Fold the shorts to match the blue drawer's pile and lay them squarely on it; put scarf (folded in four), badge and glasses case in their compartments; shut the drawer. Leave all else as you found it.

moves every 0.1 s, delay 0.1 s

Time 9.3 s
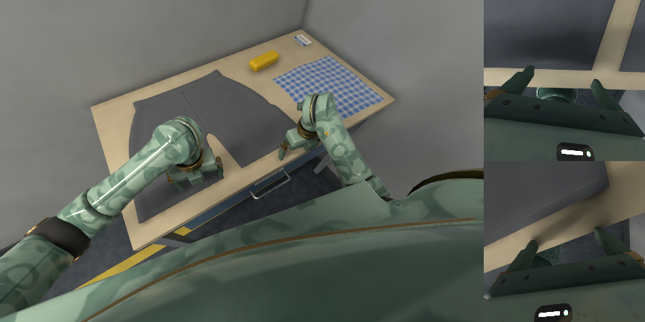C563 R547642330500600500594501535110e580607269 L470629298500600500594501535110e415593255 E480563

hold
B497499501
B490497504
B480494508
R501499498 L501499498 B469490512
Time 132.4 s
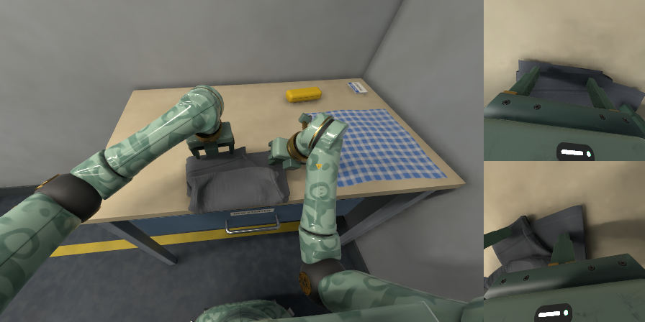C552 R521613337464586535593534510000e542609260 L479610341497596528598498518090e423576286 E494552

R501504500e507502499 L500507501
Re503501499 L500504500
L500501500499500500500
hold
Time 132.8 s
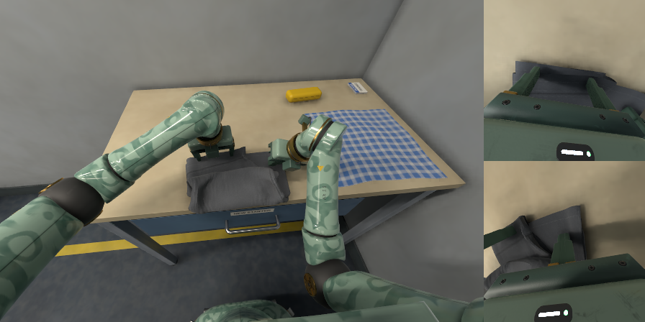C552 R521614338464586536593535510000e544609260 L479613341497596527598498518090e423577286 E494552

hold
L500500500
R500503500
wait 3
R500504499
hold
hold
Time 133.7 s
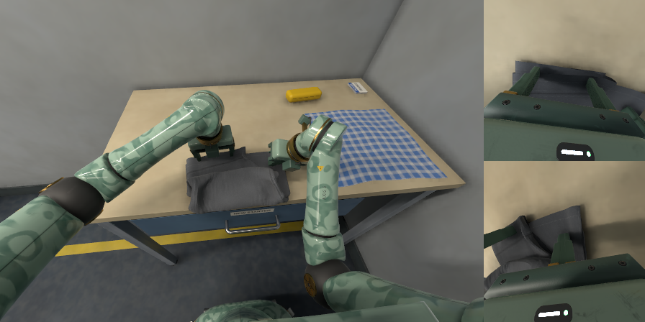C552 R521614338464586536593535510000e543609260 L479612342497596527598498518090e423577286 E494552

R500503500
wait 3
L500501500
hold
L500501500
R500504500
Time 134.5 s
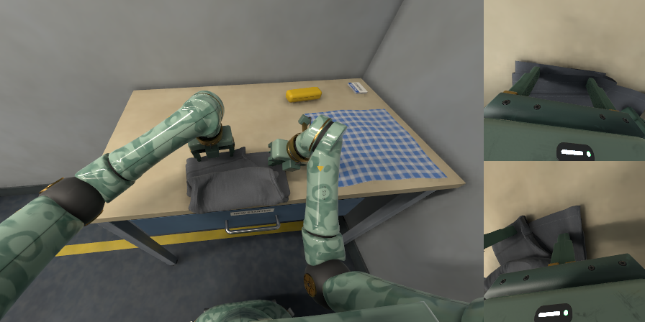C552 R521614338464586536593535510000e543609260 L479613342497596527598498518090e423577286 E494552

L500501500
hold
L500501500
L500501500
hold
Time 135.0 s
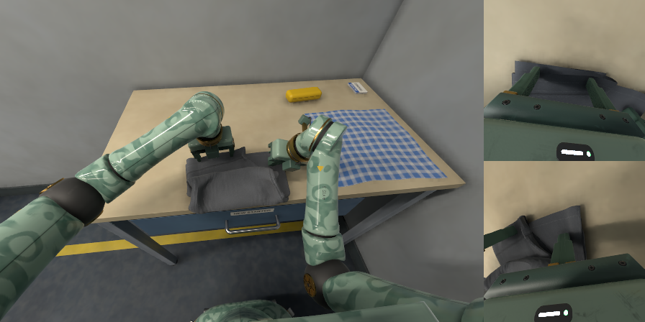C552 R521614338464586536593535510000e543609260 L479613342497596527598498518090e423578286 E494552

L500501500
L500501502
L500501503
L500501505500501501500
L500501507
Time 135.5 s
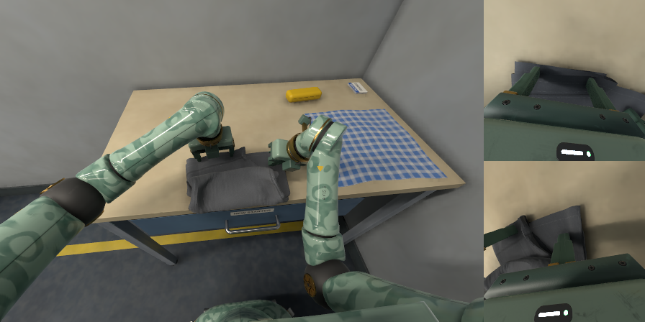C552 R521614338464586536593535510000e543609260 L479614342497596527598498518090e424578286 E494552

L499501509501501500500
L499501509501501500500
L499501509500501500500
L499500510500501501500
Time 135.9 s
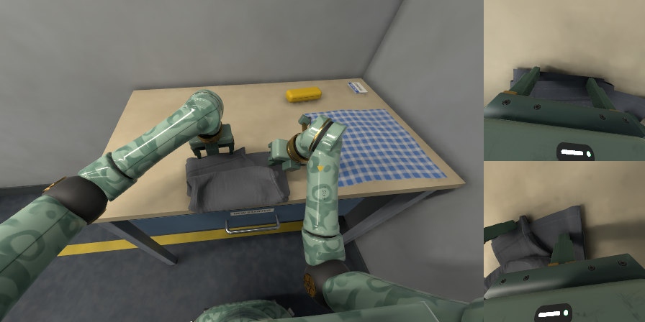C552 R521614338464586536593535510000e543609260 L478614346497596527599498517090e425577287 E494552

L499500510500501501500
L499501509500501500500
L499501509500502500500
L499500509
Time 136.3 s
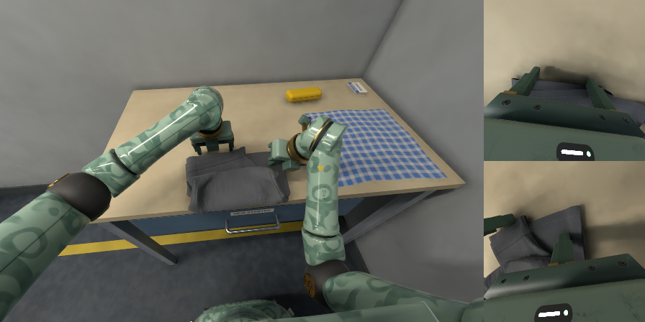C552 R521614338464586536593535510000e543609260 L478615350497596527599499515090e427576288 E494552

L500500509501501500500
L499501509501501500500
L499502509
L499502509500501501500
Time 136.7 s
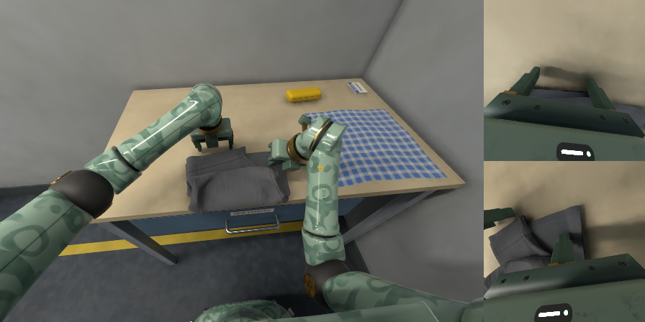C552 R521614338464586536593535510000e543609260 L477615354497596528599499513090e428575289 E494552

L500502507500501501500
L500501505
L500500502500501500500
L500500501
